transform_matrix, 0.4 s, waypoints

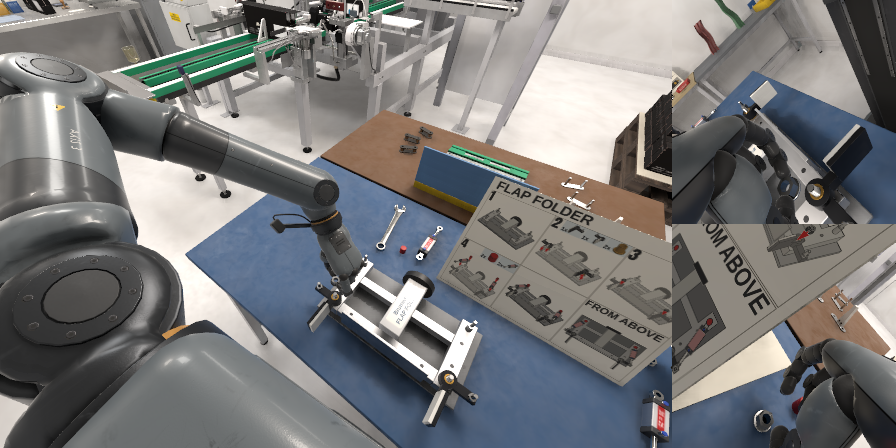R 619 -486 37, 0 0 -100, 91 42 0, 18, tips 17 22 108, 26 70 109, 6 44 75, -13 40 67. L 373 188 119, 1 0 -100, 35 94 0, 8, tips 17 -28 108, 25 -60 110, 6 -45 63, -14 -43 56. Base. Head 31 49. Camera 116 40 657, 56 34 -76, 52 -86 0
right matrix: -0.421 0.907 -0.003 0.619 0.907 0.421 -0.004 -0.486 -0.002 -0.004 -1.000 0.037; gripper: 0.018; thumb: 0.017 0.022 0.108; index: 0.026 0.070 0.109; middle: 0.006 0.044 0.075; ring: -0.013 0.040 0.067
left matrix: -0.936 0.353 0.007 0.373 0.353 0.936 -0.002 0.188 -0.007 0.000 -1.000 0.119; gripper: 0.008; thumb: 0.017 -0.028 0.108; index: 0.025 -0.060 0.110; middle: 0.006 -0.045 0.063; ring: -0.014 -0.043 0.056
base: 0.000 0.000 0.000
head: 0.542 0.856

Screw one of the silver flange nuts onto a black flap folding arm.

right matrix: -0.421 0.907 -0.003 0.620 0.907 0.421 -0.004 -0.486 -0.002 -0.004 -1.000 0.037; thumb: 0.017 0.023 0.107; middle: 0.006 0.044 0.074
left matrix: -0.905 0.426 -0.001 0.359 0.426 0.905 -0.003 0.184 -0.001 -0.003 -1.000 0.093; gripper: 0.000; thumb: 0.018 -0.035 0.106; index: 0.024 -0.054 0.107; middle: 0.006 -0.045 0.064; ring: -0.013 -0.042 0.057
